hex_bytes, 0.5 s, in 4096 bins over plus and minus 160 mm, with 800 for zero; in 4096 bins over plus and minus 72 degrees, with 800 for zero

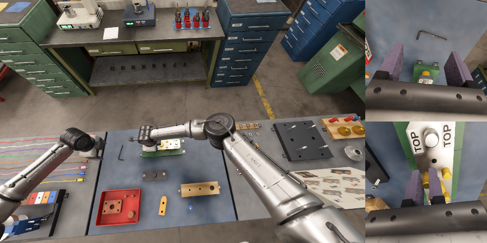R -161 736 223, 0 100 0, -8 0 100, 13. L -420 671 182, 0 100 0, -8 0 100, 70. Base. Camera 1691, 0 89 46, 100 0 0

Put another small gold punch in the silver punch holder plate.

7FB7FC8AB800800800C238047FD7FF800800800395800800800
